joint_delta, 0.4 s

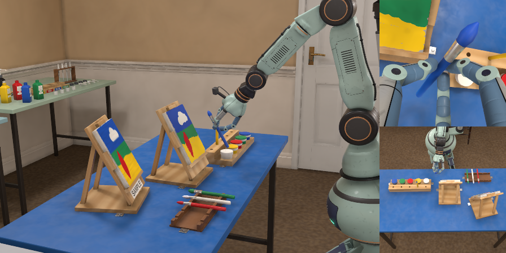R joints 20 -2 130 -13 4 118, 434 -177 180, 56 -27 -78, -53 -85 -8, 12, tips 0 -16 147, 11 7 146, -11 7 146. Torso joints 177. Base. Camera 340 1470 608, 12 -96 -25, -99 -12 -1

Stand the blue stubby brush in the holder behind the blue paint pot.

R629519513430369520488t500506497i499495499m502495498 B500500500
